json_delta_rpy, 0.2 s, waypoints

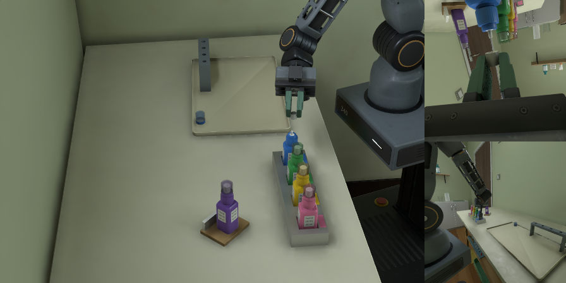R 431 127 162, 43 78 -46, -87 49 2, 14. Base. Camera 1086 1373 1082, -27 -76 -58, -93 36 -3

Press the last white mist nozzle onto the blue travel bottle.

{"arm": {"position": {"x": 10.7, "y": 15.3, "z": -3.2}, "grip": 0.00}, "base": {"forward": 0.2, "left": 0.0, "turn_left": 0.0}}
